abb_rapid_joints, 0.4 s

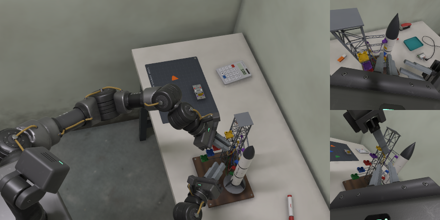R joints 61 23 -98 100 46 -42 -172, 662 -11 234, 91 42 0, 32 -68 66, 19. L joints 67 18 -47 82 -60 -29 -109, 716 33 265, 58 -57 -58, -74 -66 -8, 9. Torso joints 762. Base. Camera 82 -436 1553, 34 45 -83, 85 -52 6
T_ROB_R: MoveAbsJ [61.2,22.5,-98.3,100.0,45.5,-42.2,-172.3], vmax, fine, tool0;
T_ROB_R: g_MoveTo 19.3;
T_ROB_L: MoveAbsJ [66.7,18.3,-47.0,81.8,-59.9,-28.9,-109.4], vmax, fine, tool0;
T_ROB_L: g_MoveTo 9.3;
Set_torso [762.1];
Set_base [0.0,0.0,0.0];

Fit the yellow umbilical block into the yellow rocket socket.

T_ROB_R: MoveAbsJ [63.2,21.7,-100.2,98.0,44.8,-42.4,-169.2], vmax, fine, tool0;
T_ROB_L: MoveAbsJ [77.9,11.9,-51.6,61.8,-74.1,-15.7,-115.0], vmax, fine, tool0;
T_ROB_L: g_MoveTo 8.2;
Set_torso [761.3];
Set_base [-0.2,0.0,0.0];
